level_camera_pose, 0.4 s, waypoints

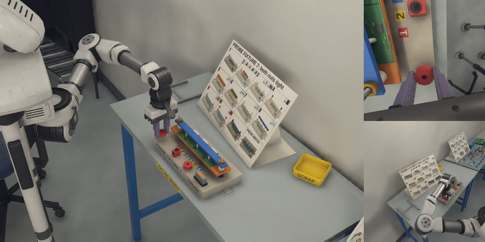R -72 1028 1278, 0 100 0, -78 0 -63, 30. Base. Camera 1097, 0 61 79, 100 0 0
R482757570500600500422500437030 B500500500

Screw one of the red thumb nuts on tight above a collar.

R485747572501600500504500400000
